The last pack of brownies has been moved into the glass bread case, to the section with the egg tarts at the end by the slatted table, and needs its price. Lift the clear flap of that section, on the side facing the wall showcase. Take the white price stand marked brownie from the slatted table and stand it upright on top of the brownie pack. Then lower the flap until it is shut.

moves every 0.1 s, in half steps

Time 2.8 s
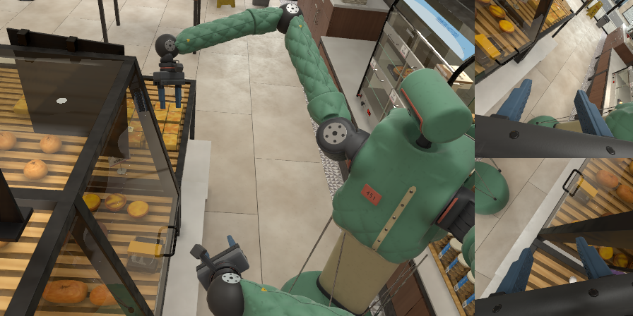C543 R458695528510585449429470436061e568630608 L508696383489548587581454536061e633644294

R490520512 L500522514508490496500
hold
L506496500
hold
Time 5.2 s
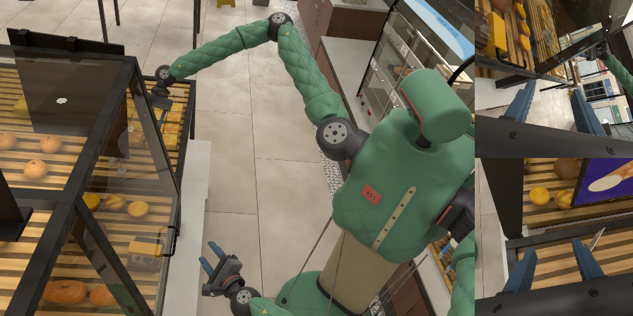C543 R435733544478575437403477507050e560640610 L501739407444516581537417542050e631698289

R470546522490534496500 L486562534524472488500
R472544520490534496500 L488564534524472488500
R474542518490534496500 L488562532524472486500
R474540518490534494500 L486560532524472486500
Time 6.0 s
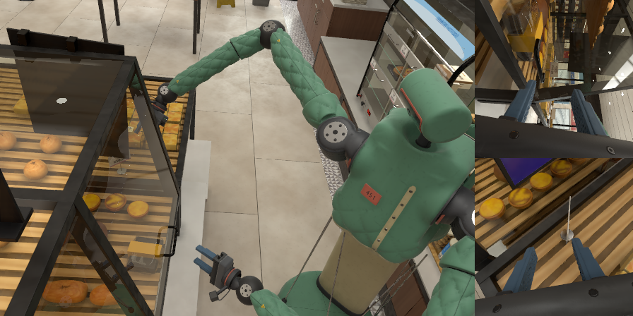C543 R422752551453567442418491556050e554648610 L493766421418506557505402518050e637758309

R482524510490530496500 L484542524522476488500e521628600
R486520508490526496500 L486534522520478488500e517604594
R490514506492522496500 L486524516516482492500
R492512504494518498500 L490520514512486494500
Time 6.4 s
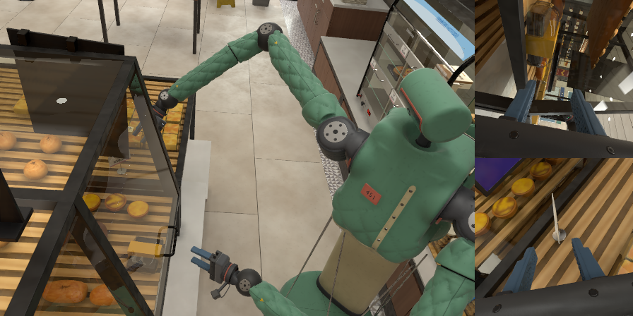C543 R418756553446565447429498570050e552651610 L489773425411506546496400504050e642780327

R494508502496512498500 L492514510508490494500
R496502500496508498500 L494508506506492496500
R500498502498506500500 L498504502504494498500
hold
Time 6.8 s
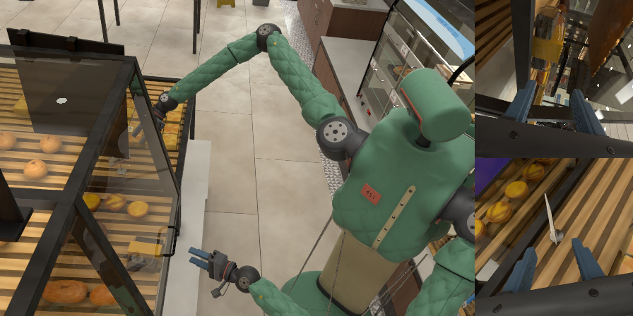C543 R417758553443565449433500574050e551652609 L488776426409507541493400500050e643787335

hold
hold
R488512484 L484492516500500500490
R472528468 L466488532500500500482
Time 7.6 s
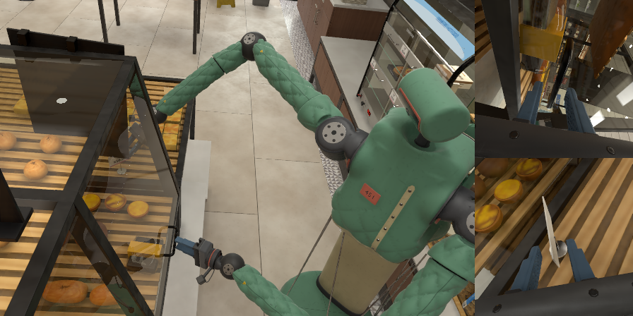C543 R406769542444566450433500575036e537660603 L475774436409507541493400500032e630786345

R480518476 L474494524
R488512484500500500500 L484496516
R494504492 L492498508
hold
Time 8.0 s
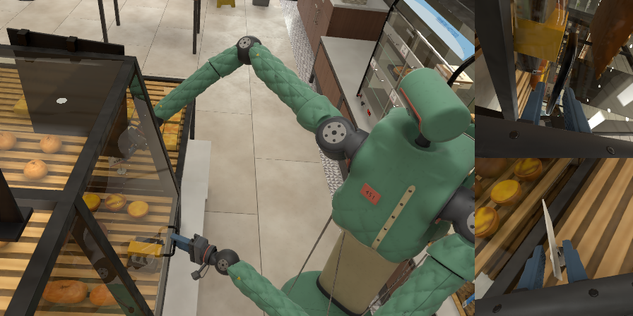C543 R403773539444565450434500575026e533663601 L470774440409507541493400500026e626785349

hold
R502496500500500500474 L502496500500500500474
hold
hold
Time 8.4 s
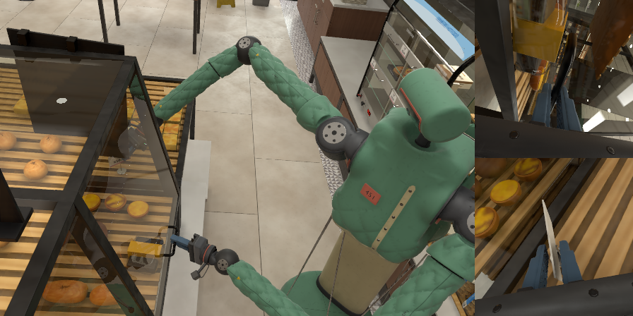C543 R403773538444565450434500575007e532663601 L470774440409507541493400500010e626785349

hold
hold
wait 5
R504494502
hold
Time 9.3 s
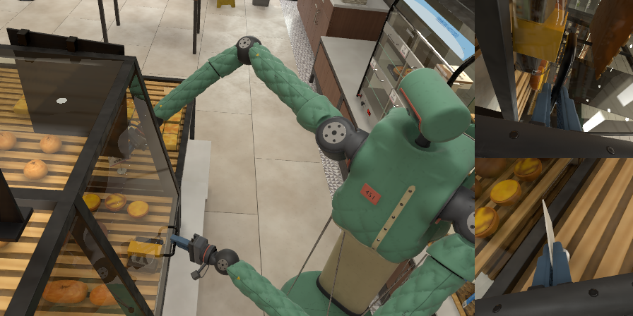C543 R403773539444565450434500575001e532663601 L470774440409507541493400500010e626785349

hold
hold
R504492500 L522492500500500496500
R504486500 L542484502500500492500
R506478500 L570474502500500488500
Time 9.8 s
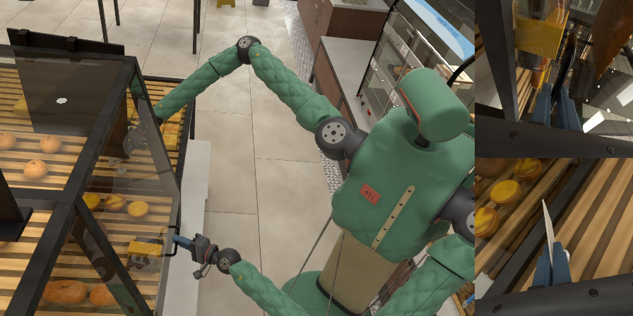C543 R402773539444566450434501575001e533663601 L473773440409509541490401500010e627784346

R508474500 L590466501500502484500
R510472502 L602458501500502482500e520476444
R512472504 L606452501500502480500
R512474504 L604446501500502480500
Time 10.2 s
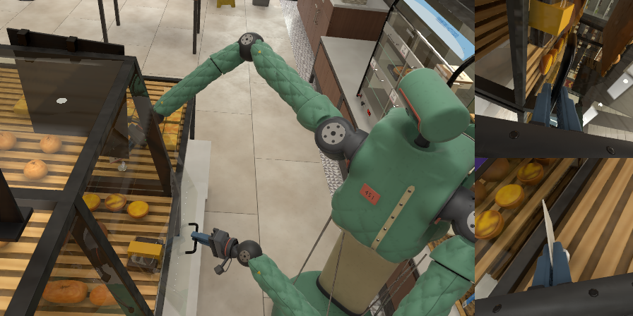C543 R404769539444565450434500575001e535659602 L489768440411521541477403500010e632780335

R512476504 L602442501500502482500
R514478504 L596440501500502482500
R518478504500498500500 L596436501502504482500
R520478504 L596430501502504480500
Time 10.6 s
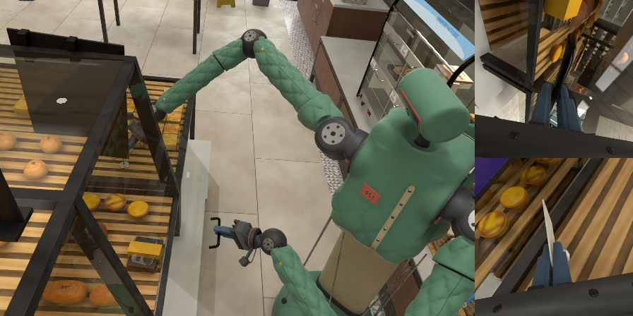C543 R406764540444566449433500575001e538656603 L511756440416536540460408500010e634773325

R520478504 L594426499500502480500
R520480506 L588422499500502482500
R522480506 L588410499500502482500
R522482504500498500500 L584406499502502482500
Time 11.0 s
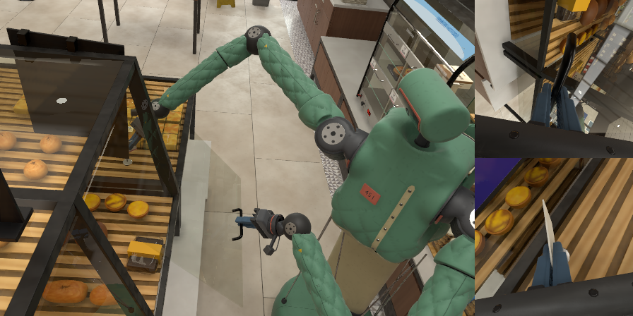C543 R410761541444566449433500574001e541652604 L529741441423550541445416499010e630763318

R522482504 L578406500502502482500
R522484506502498500500 L570408498502502482500
R522484506 L568404498500502482500
R524486504500498500500 L564400498500502482500e444440502
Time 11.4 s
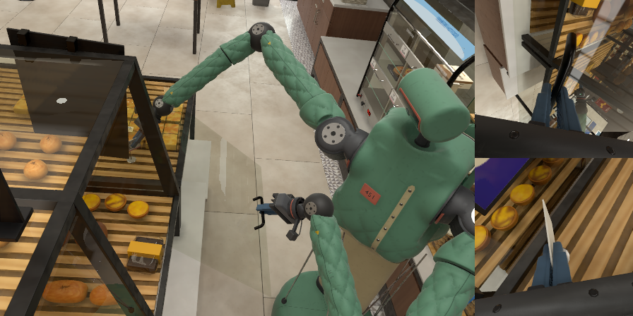C543 R414758542445566449432500573001e545649605 L544724441433562541432427499010e621750315

R524486504 L560400498500502484500e444442508
R524484504500498500500 L558394498500502482500e440426504
R524484502 L552394498500502482500e440422506
R522486502500498500500 L546398498500500484500e444424508
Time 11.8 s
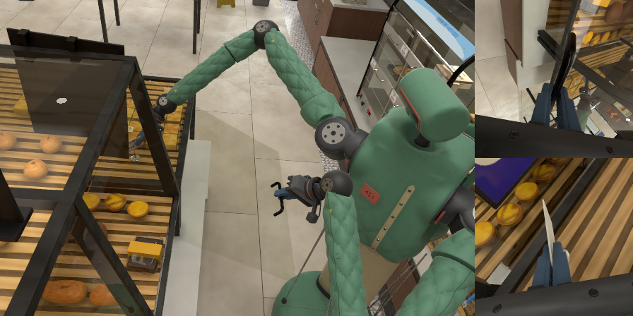C543 R419756543446566448431500573001e549647607 L556705441444571542421438499010e609735316

R520488504 L538406498500500486500e452430510
R520490504500498500500 L530418498500500488500e458438510
R518492502 L526428498500500490500e464440510
R512492500 L518444498500500494500
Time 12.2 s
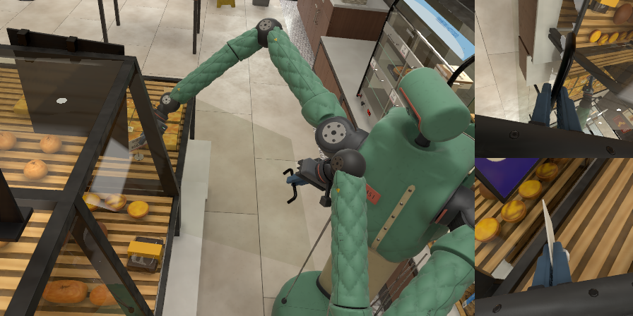C543 R422755544446566448430500572001e551646608 L562690441452577542415448499010e601722318

R510492500 L514454498500500496500
L508470498
L506480498
hold
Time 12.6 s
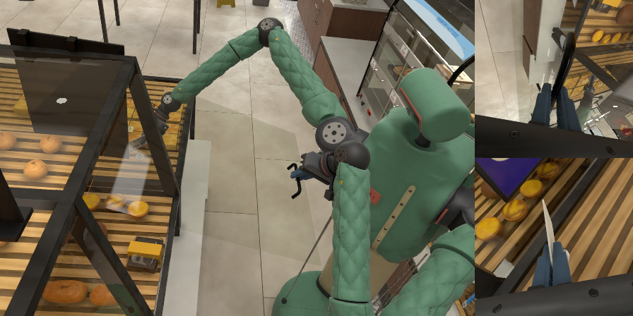C543 R423754544446566448430500572001e552645608 L563685441454578542413450499010e599717318

hold
R528488506502496500500
R556480510502494498500
R582472511502492498500
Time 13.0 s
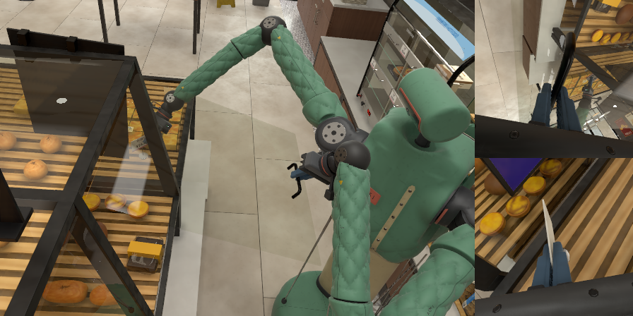C543 R426753545447567447429500571001e556643609 L563685441454578542414450499010e599717318

R598472505500490498500
R610474499500486498500
R618476491502482498500e564472510
R618480481502480498500
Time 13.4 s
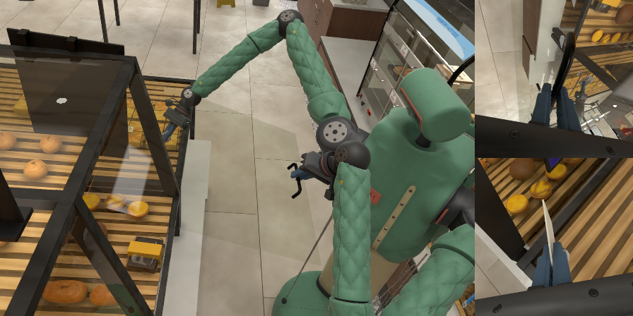C543 R450748545454568443422500563001e573636612 L563685441454578542414450499010e599717318

R614484467502478498500
R608486449502476498500
R602486433502474498500
R581490415500474500500
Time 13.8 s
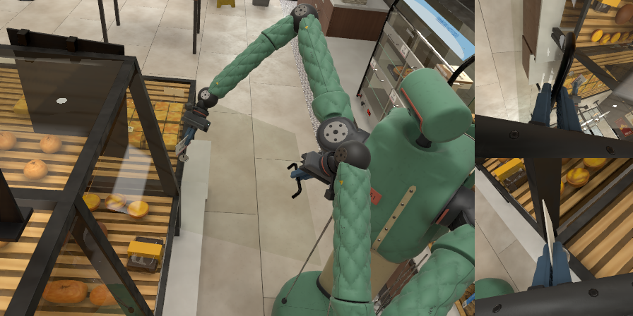C543 R473745535464570438413500549001e585630613 L563685441454578542414450499010e599717319

R563492402500476500500
R541494390500478498500
R523494386500480498500
R507494384498484500500
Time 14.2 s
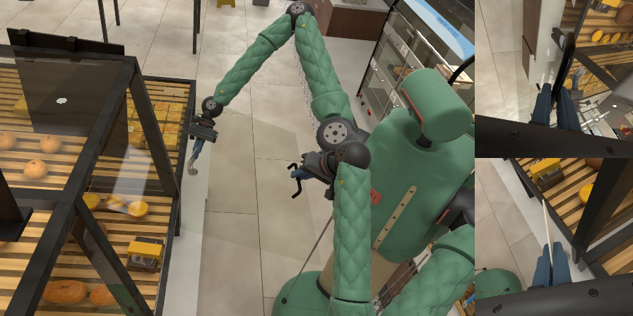C543 R483744513475570433406500535001e576627610 L563685441454578542414450499010e599717319

R495496386498488500500
R485496386498490502500
R477496388498492502500
R469496390496494502500
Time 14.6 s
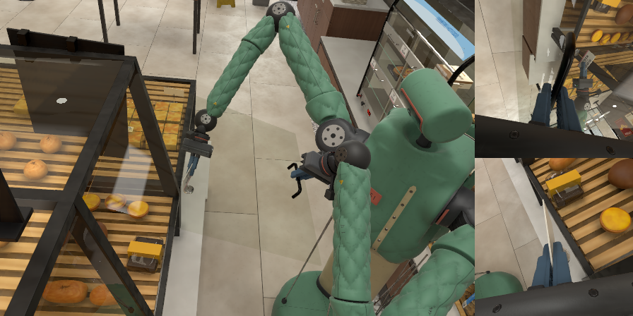C543 R479744489480569431404500528001e556627602 L563685441454578542414450499010e598717319

R463496394496496500500
R459496402
R459496410498500502500
R461498418
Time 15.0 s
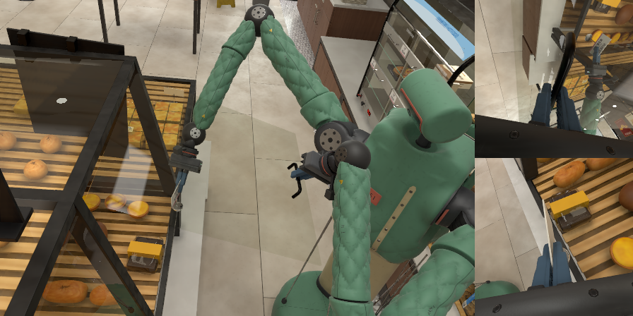C543 R471745467482568429403500526001e536628590 L563685441454578541414450499010e598717319

R460498424496502502500
R460498430
R458498434498504502500
R458500436498504502500
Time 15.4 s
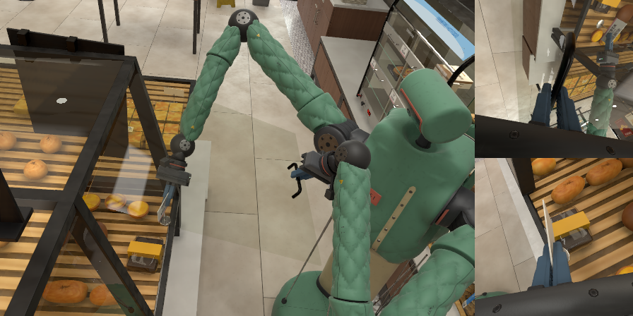C543 R462745452480567429404500527001e521629578 L563685441454579541414450499010e598716319

R456502436498506502500
R454504438498506502500
R454506440498506502500
R458514450498506502500
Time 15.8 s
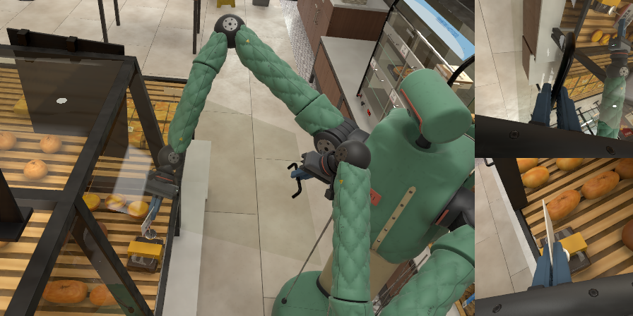C543 R452747437477566429405500531001e509630564 L563685441454579541414450499010e598716319

R466524466
R478530482498502500500
R492530494498502500500
R502524500
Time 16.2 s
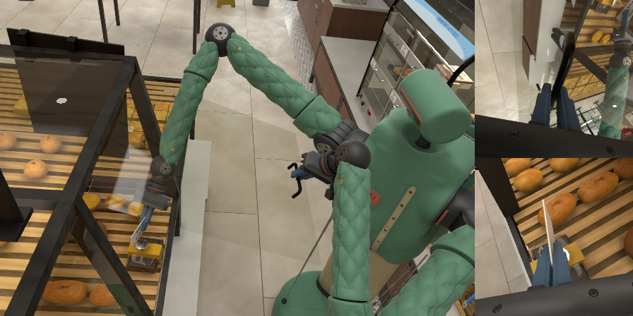C543 R446754432476565428406501533001e503637560 L563685441454579541414450499010e598716319

R504512500500500502539
R504506500
hold
hold
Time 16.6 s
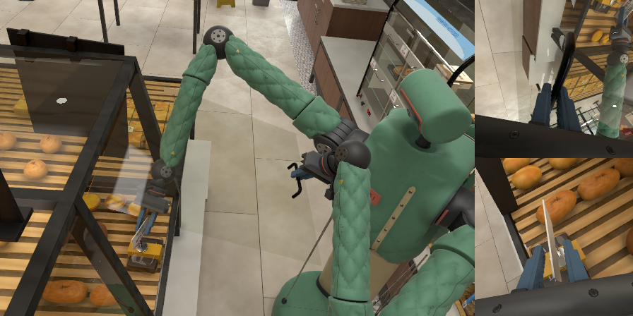C543 R446757432475565428406500533037e502638559 L563685441454578541414450499010e598716319

hold
hold
R510476522
R520458544
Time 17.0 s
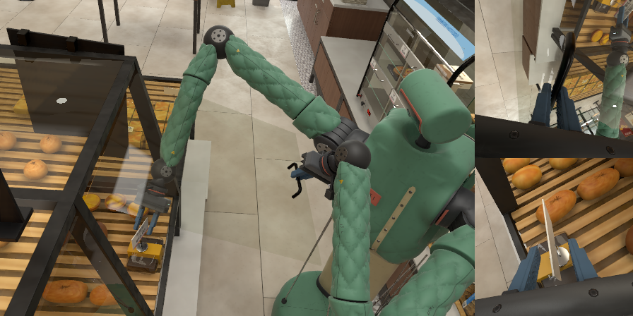C543 R446756434475565429406500533040e503638561 L563685441454578541414450499010e598716319

R528448556502500500500
R532452558504500498500
R536452564506500498500
R544456574508500498500
